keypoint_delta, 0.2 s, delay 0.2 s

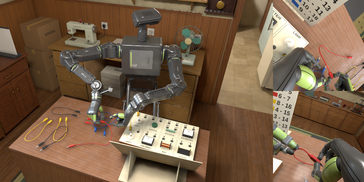R -203 923 968, 28 92 -28, -39 -16 -91, 1, tips 21 35 106, 18 57 107, 6 45 62, -11 43 56, -22 42 51. L -128 890 952, -91 33 25, -24 -92 31, 11, tips 15 -28 124, 15 -65 125, 6 -43 74, -10 -40 66, -21 -39 59. Base. Camera 1827, 1 58 82, 100 -1 0

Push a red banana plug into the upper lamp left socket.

R500500500498499496502501504t502512493i502489494m500499501r500500500l501500500 L500500500499496501501504499t500500500i500499500m500500500r500500499l500500500 B500500500
